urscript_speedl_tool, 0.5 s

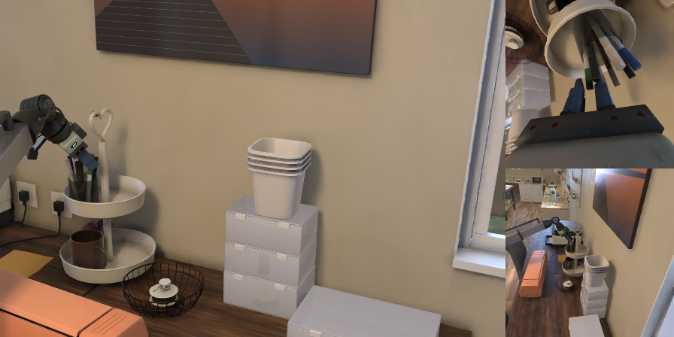R -426 510 1525, 39 77 51, -65 -16 74, 22. Camera 1628, 1 32 95, 100 -3 0

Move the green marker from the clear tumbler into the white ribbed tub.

speedl(in_tool([0.000, 0.000, 0.000, 0.00, 0.00, 0.00]), a=5)
rq_move(254)
